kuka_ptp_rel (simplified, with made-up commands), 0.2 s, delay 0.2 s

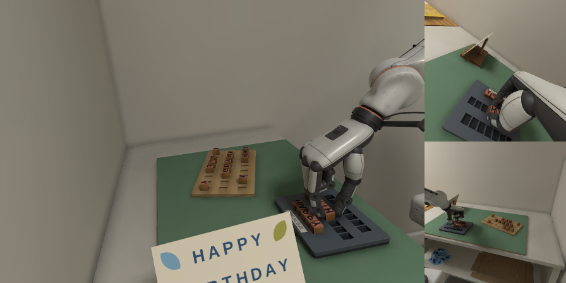R joints 6 -16 139 -7 20 0, 514 -26 51, 6 2 -100, 99 -15 6, 8, tips 21 44 176, 22 83 178, 9 64 89, -14 61 79, -31 60 72. Torso joints 410. Base. Camera 890 456 431, -25 -91 -34, -95 30 -9

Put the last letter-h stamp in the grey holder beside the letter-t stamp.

PTP_REL {A1 0.06, A2 -0.77, A3 -0.23, A4 -0.07, A5 1.15, A6 -0.56}
GRIP(13.4)
SET_thumb({thumb_x -0.1, thumb_y -4.5, thumb_z 0.0})
SET_index({index_x -0.5, index_y 5.8, index_z 0.1})
SET_middle({middle_x 0.0, middle_y 0.0, middle_z 1.6})
SET_ring({ring_x 0.1, ring_y -0.7, ring_z 1.2})
